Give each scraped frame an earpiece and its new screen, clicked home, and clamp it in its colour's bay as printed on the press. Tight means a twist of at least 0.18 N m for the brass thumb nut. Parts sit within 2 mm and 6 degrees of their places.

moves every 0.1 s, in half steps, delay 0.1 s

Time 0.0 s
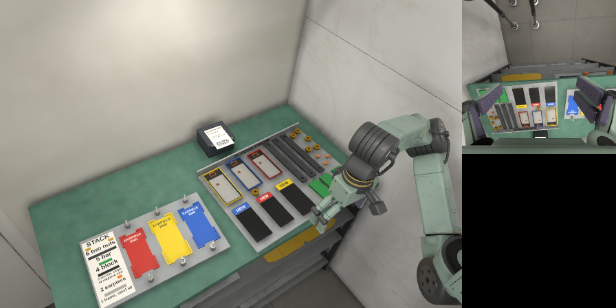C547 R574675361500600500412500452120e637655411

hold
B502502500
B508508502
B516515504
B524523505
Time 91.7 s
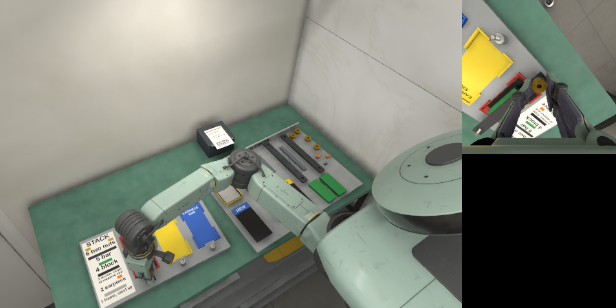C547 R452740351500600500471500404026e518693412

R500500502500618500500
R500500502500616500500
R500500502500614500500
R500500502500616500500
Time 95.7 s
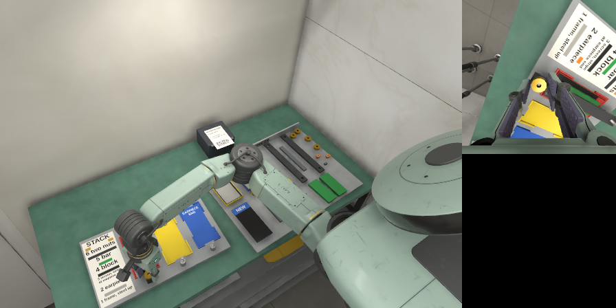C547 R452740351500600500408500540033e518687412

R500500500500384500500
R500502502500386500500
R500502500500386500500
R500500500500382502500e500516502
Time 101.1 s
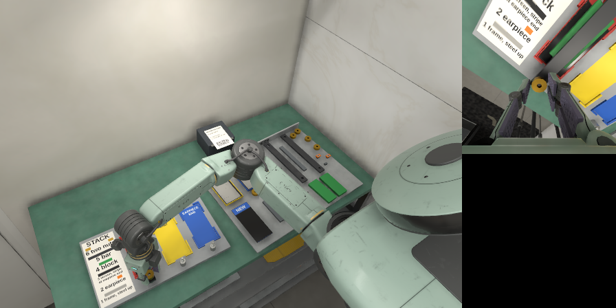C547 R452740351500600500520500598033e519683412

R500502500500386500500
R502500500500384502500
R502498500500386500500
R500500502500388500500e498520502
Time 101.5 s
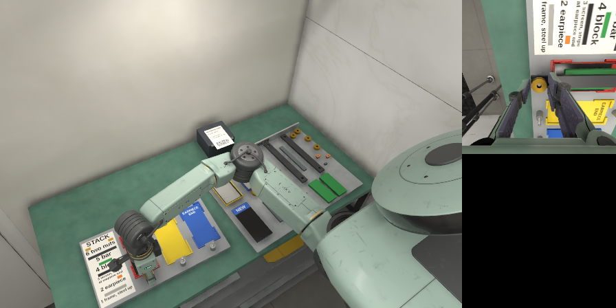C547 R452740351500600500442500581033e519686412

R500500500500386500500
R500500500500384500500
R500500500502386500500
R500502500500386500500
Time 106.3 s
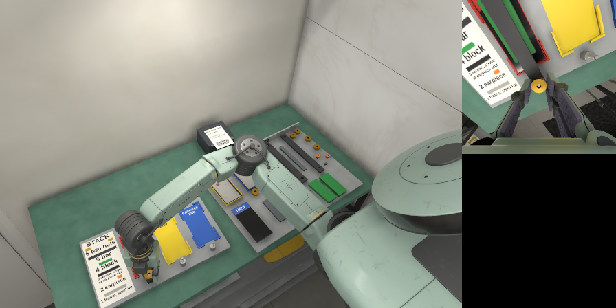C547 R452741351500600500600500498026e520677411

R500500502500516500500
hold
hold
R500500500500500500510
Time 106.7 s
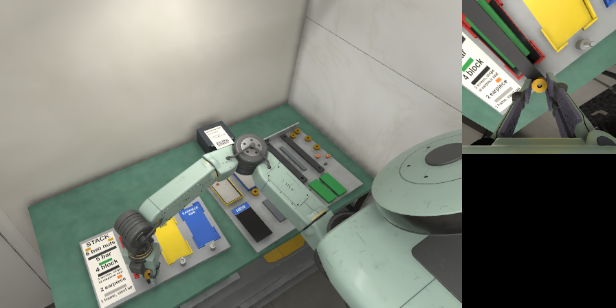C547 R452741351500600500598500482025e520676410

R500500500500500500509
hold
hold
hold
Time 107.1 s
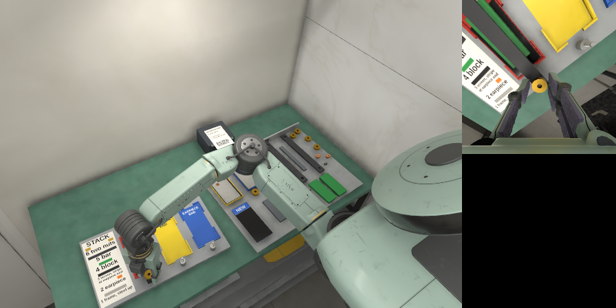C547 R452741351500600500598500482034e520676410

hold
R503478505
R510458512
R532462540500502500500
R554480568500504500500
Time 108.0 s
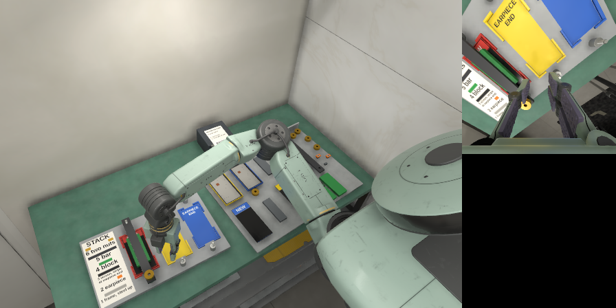C547 R465733368499600500598501478034e539671422

R570494590500506498500
R570496590500506498500
R567496587500504500500
R568496587500504500500e599512522
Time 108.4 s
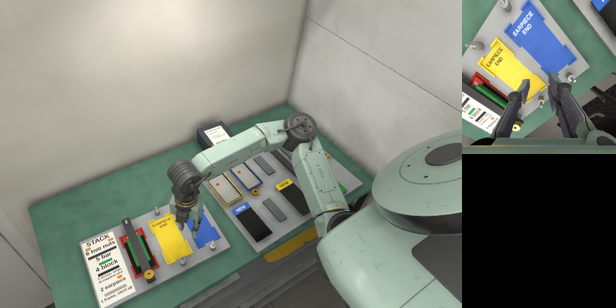C547 R480732387500600500597500475034e559671431

R570494588500506498500e597512516
R570496590500506498500e596512509
R570498590500504498500e594512503
R570498590500504498500e593512498
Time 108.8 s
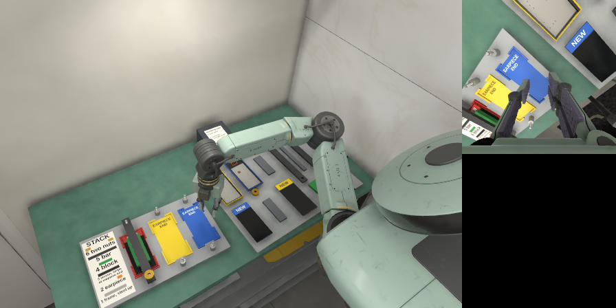C547 R494731405500600500596500472034e580674434

R570498590500506498500e585514495
R568498587502506500500
R567500585502504500500
R568500589500504498500
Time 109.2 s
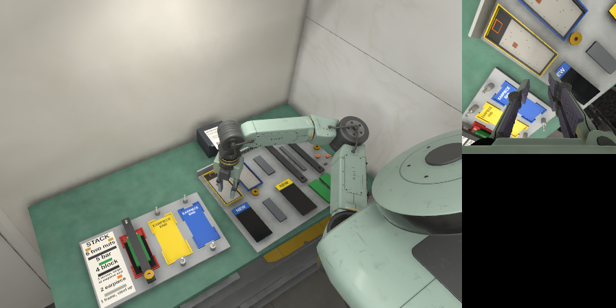C547 R509731424500600500595500468034e599677433

R568500589500506498500
R570502590
R570502588500506500500
R569502585500506500500e547516484
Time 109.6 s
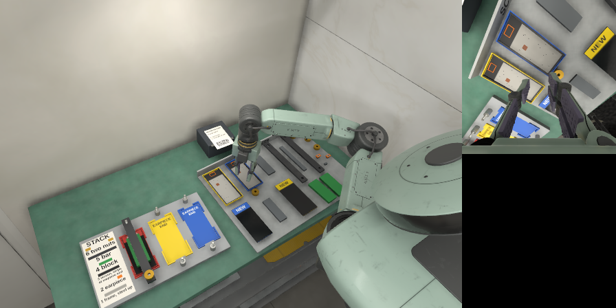C547 R524731443500600500594500465034e613679430

R570504590502506498500e538516486
R570504590502504498500
R570504590502504498500
R567504587500504500500
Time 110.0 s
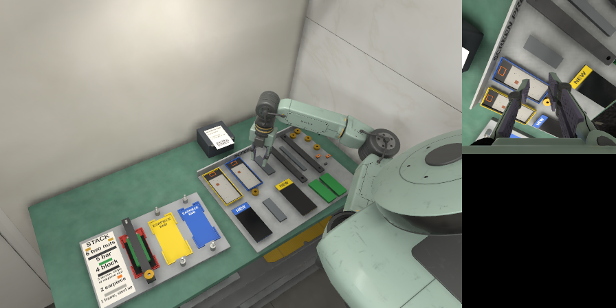C547 R539731461500600499592500461034e621683426

R567506587500506500500
R568506587502506498500
R568506587502506498500
R570504590
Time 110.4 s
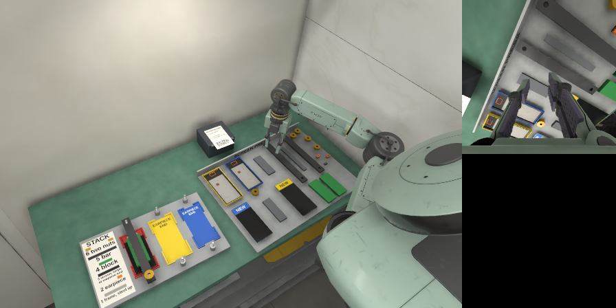C547 R553733479500600499591500458034e624684425

R570506590502504500500
R568506589502506498500
R563506584502506498500
R562506582502504498500
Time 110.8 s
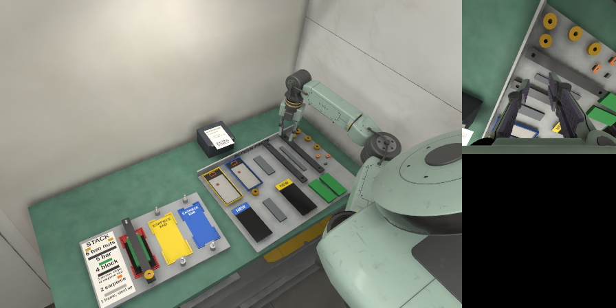C547 R568734498500600499589500455034e622685427

R544516559
R521524533502502500500
R507518514
hold
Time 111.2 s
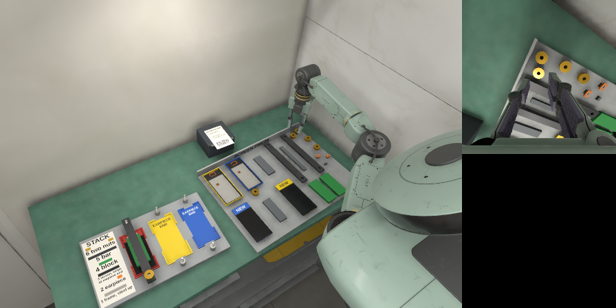C547 R578737510499600499588500453034e617687430

hold
R498500500
hold
hold
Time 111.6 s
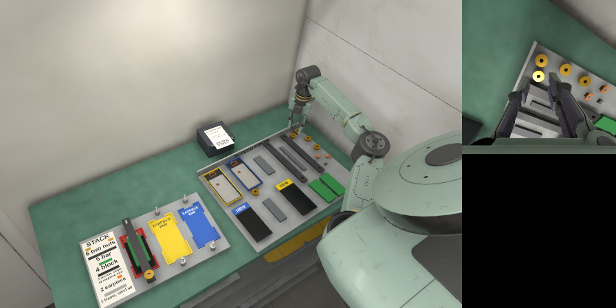C547 R578738511500600500588500453034e617688430

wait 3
R500504500500516500500
R500510502500530500500
R500512502500536500500
R498512500500538500500
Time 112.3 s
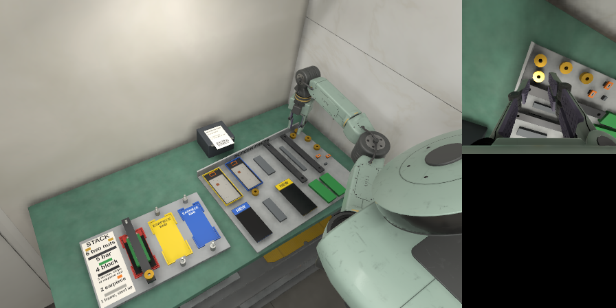C547 R578739511500600500582500443034e617688430

R498512500500538500500
R500514500500536500500
R500522500500528500500
R500532500500518500500
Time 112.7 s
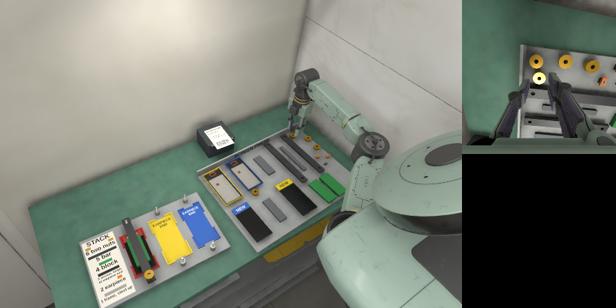C547 R578741511500600500564500423034e617689430

R500534500500508500500
R500528500
R500516500
R500506500500500500500
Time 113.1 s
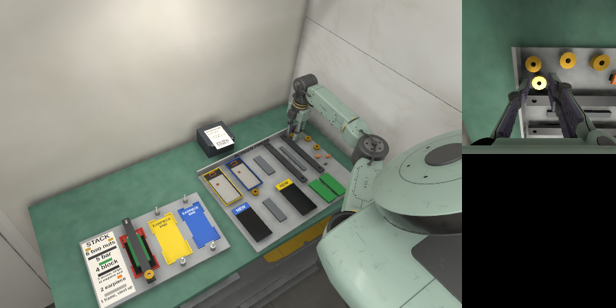C547 R577748511500600500558500418034e618692430

hold
hold
R500500500500500500489
hold
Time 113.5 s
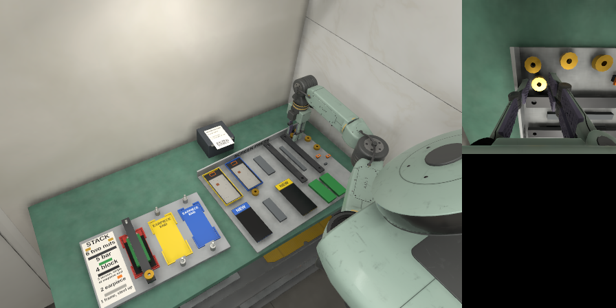C547 R578748511500600500558500418034e618692430

hold
hold
hold
hold
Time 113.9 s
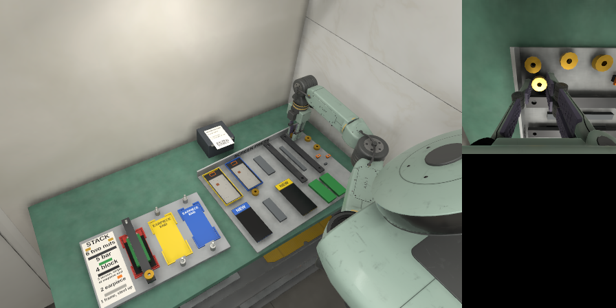C547 R577748511500600500558500418026e618692430

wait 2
R500474500
R500448500
R498424498500496500500
R493414494500492500500
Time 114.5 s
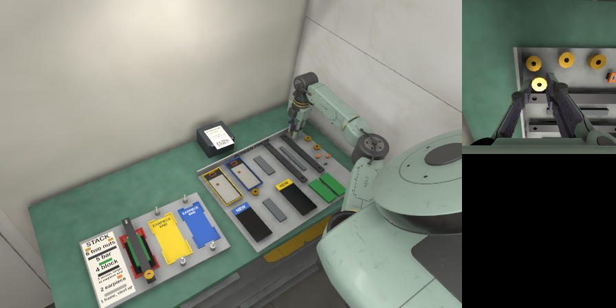C547 R578743511500600500558500418026e617690430

R479410485500480500500e488462499
R463414473500464500500
R449434462500448500500
R438452455500438500500
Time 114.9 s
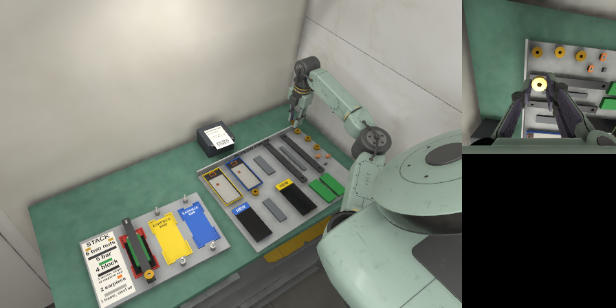C547 R573725508500600500569500428026e615682429

R435472452498434500500
R431484450498430500500
R432492448500432500500
R432494448500432500500
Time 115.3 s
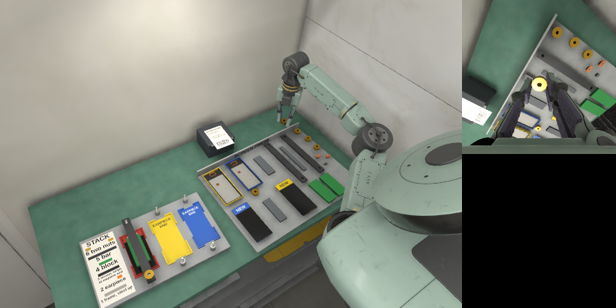C547 R560718498500600500594500467026e614678429

R431494450500432500500e487490501
R433496452500432500500e484480500
R433496450498432500500
R433496450498432502500
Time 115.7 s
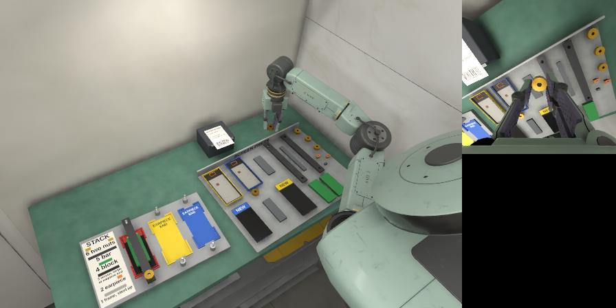C547 R546717487501600501599499517026e612676429

R431496450500430502500
R433496450500432500500
R432496448500432500500
R433496450500434500500
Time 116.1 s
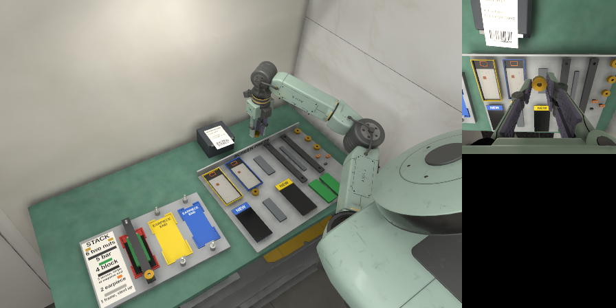C547 R531716477500600501578499563026e607676431

R431496450498430500500
R433498450498432500500
R433500450500432502500e460482503
R431498450500432502500e461480501
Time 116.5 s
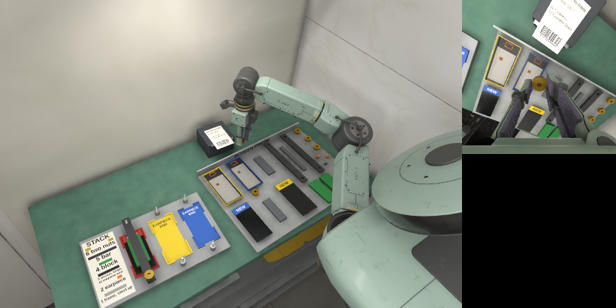C547 R517715466501600500539500592026e598676433

R432496448500430500500
R432500448500432500500
R433502450500432502500
R435500451500432502500
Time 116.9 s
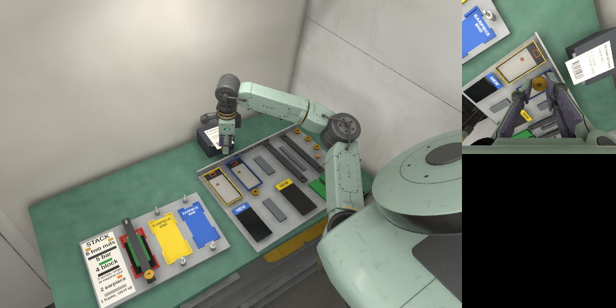C547 R503715455500600500490500599026e589674434

R433500450500432500500
R431500450500432500500
R433500450500432500500
R433502450500432500500
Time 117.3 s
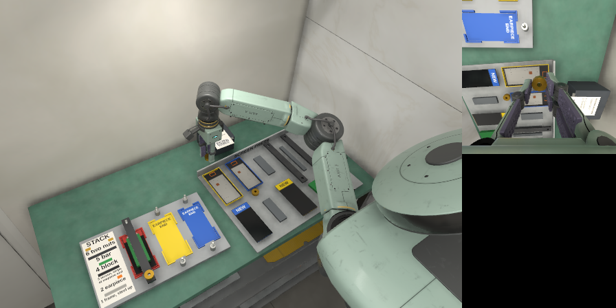C547 R489715445500600500443500582026e576676435

R433502450500432502500
R431504450500430502500
R433504450500432500500e438486482
R433502450500432500500e437480478
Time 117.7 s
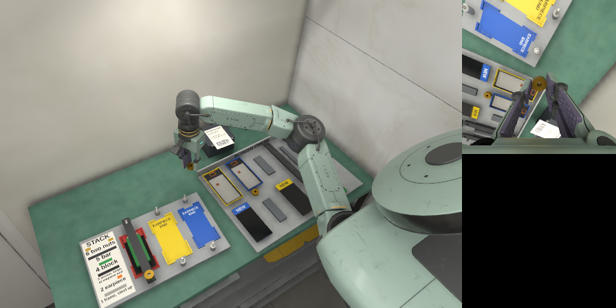C547 R475716434500600500410500544026e563677433

R432500448502430502500
R433504450502432502500
R433506450500432500500
R431504450500430500500
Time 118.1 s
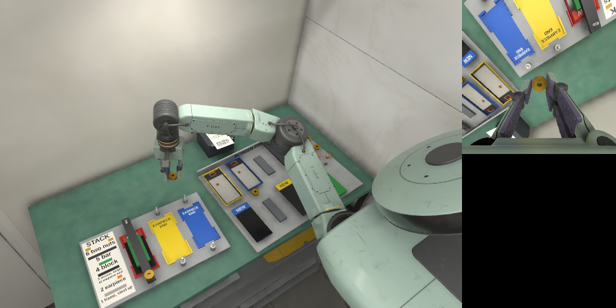C547 R461717424500600500400500497026e549675429

R433504450500432502500
R432504448500430502500
R431506450502432500500
R433504450502432500500
